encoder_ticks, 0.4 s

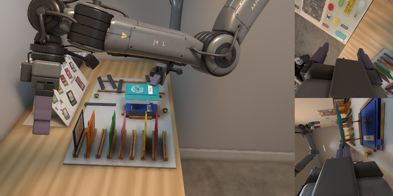R joints -38 40 -39 77 16 55 101, 125 -227 942, 70 69 -17, -7 -18 -98, 4. L joints 33 9 -11 80 -28 -99 24, 634 266 1177, 25 28 -93, -12 -94 -31, 94. Torso joints 786. Base. Camera 657 779 1496, -39 -78 -48, -90 43 4
1617,2506,1599,2920,2235,2675,3195,4,2424,2149,1925,2953,1733,921,2320,94,786,0,0,2048

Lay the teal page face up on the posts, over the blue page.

1632,2477,1605,2878,2228,2697,3206,0,2424,2149,1925,2953,1733,921,2320,94,786,0,0,2048
